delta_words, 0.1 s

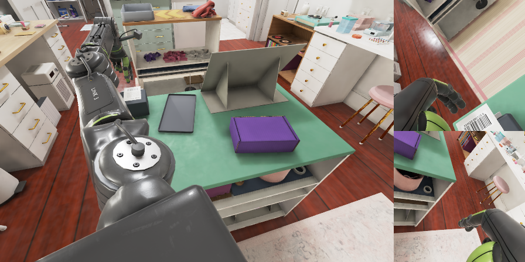R 473 303 -29, 0 100 0, 38 0 92, 96, tips 15 -12 123, 24 104 125, 6 106 126, -10 40 66, -21 39 60. L -313 382 723, 7 96 -28, 23 -28 -93, 47, tips 15 -15 124, 24 -77 126, 6 -78 125, -10 -40 66, -21 -39 59. Base. Head 62 45. Camera 1239, 0 71 71, 100 0 0

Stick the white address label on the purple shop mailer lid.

R right 0t501500500i500502500m500500500r500500499l501500500 L right 1 down 3 away 4 tipaway 0 close 1t500500500i500500500m500500500r500500500l500500500 B500500500
